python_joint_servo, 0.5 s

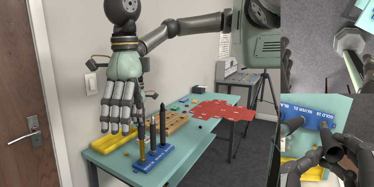R joints 89 0 -111 77 -64 7 80, 507 76 192, -5 11 -99, 4 99 11, 19, tips 0 -12 141, 23 18 147, 0 25 147, -23 -11 138. L joints 146 73 -144 121 -83 12 -138, 406 420 367, 1 0 -100, 0 -100 0, 126, tips 0 76 145, 23 -74 147, 0 -74 147, -23 -74 147. Torso joints 938. Base. Camera 241 794 524, 32 -91 -26, -95 -32 -4
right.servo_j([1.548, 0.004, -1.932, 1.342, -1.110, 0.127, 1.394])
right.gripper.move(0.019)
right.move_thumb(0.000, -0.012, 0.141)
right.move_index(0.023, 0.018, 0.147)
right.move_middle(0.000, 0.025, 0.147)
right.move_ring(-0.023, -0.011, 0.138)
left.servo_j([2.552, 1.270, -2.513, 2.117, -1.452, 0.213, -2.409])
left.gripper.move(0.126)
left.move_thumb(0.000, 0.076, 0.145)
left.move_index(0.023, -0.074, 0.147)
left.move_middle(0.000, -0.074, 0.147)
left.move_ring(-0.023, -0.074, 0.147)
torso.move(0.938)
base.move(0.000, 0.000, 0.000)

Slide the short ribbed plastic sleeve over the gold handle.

right.servo_j([1.473, -0.021, -1.981, 1.273, -1.069, 0.088, 1.356])
right.gripper.move(0.005)
right.move_thumb(0.000, 0.017, 0.122)
right.move_index(0.023, -0.008, 0.137)
right.move_middle(0.000, -0.003, 0.138)
right.move_ring(-0.023, -0.011, 0.137)
left.servo_j([2.549, 1.265, -2.512, 2.112, -1.450, 0.216, -2.410])
